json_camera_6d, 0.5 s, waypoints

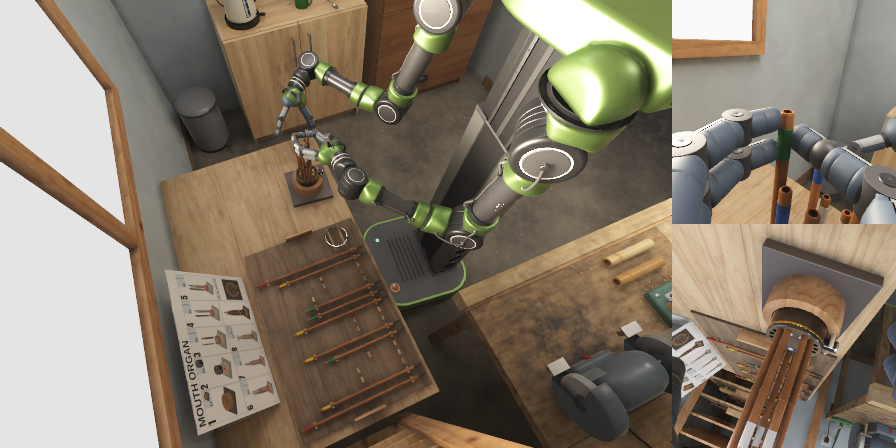R -150 -346 1261, 1 94 35, 82 -21 53, 126, tips 0 -75 146, 12 74 147, -12 74 147. L -119 -265 1051, -89 -41 21, 46 -80 39, 4, tips 0 11 145, 12 -10 146, -12 -9 146. Base. Camera 1911, 0 -45 -90
{"right": {"position": [-0.150, -0.346, 1.261], "rotation": [-0.575, -0.281, 0.768, 0.818, -0.214, 0.534], "gripper": 0.126, "thumb": [0.000, -0.075, 0.146], "index": [0.012, 0.074, 0.147], "middle": [-0.012, 0.074, 0.147]}, "left": {"position": [-0.119, -0.265, 1.051], "rotation": [-0.009, -0.445, -0.895, 0.460, -0.797, 0.392], "gripper": 0.004, "thumb": [0.000, 0.011, 0.145], "index": [0.012, -0.010, 0.146], "middle": [-0.012, -0.009, 0.146]}, "base": [0.000, 0.000, 0.000]}

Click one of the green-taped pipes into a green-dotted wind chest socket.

{"right": {"position": [-0.150, -0.346, 1.261], "rotation": [-0.575, -0.282, 0.768, 0.818, -0.214, 0.534], "gripper": 0.126, "thumb": [0.000, -0.075, 0.146], "index": [0.012, 0.074, 0.147], "middle": [-0.012, 0.074, 0.147]}, "left": {"position": [-0.119, -0.266, 1.049], "rotation": [-0.015, -0.448, -0.894, 0.460, -0.797, 0.391], "gripper": 0.007, "thumb": [0.000, 0.014, 0.146], "index": [0.012, -0.012, 0.146], "middle": [-0.012, -0.012, 0.146]}, "base": [0.000, 0.000, 0.000]}
